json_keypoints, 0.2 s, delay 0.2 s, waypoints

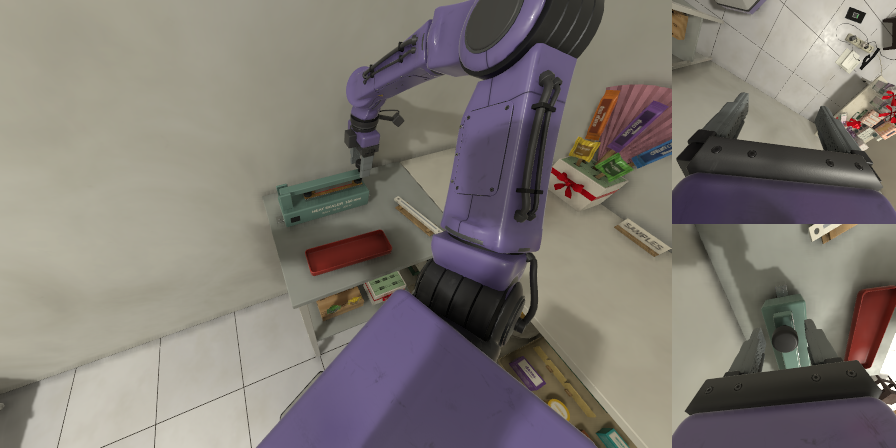R 453 -502 131, 0 0 -100, -91 40 0, 56. L 460 401 302, 0 0 -100, 0 100 0, 94. Head -45 52. Camera 103 -53 582, 43 -43 -79, -71 -71 0
{"right": {"points": [453.8, -502.2, 250.8, 488.1, -517.4, 130.6, 418.6, -486.6, 130.9]}, "left": {"points": [459.5, 400.9, 421.6, 459.6, 457.8, 301.6, 459.6, 343.8, 301.7]}, "head": [-0.786, 0.909]}

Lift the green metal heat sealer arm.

{"right": {"points": [452.6, -500.2, 258.5, 461.3, -504.0, 138.5, 443.0, -495.9, 138.5]}, "left": {"points": [459.6, 400.8, 421.6, 459.7, 457.8, 301.6, 459.6, 343.8, 301.7]}, "head": [-0.784, 0.909]}
